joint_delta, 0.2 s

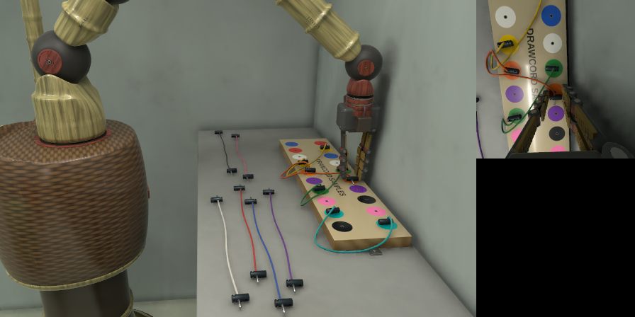R joints 25 38 26 67 7 47 77, 687 -273 54, 6 7 -100, 95 -29 4, 28. Torso joints 207. Base. Camera 56 -1056 475, 35 86 -37, 93 -37 0

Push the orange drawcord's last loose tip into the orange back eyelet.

R533513496486600534400498 B500500500
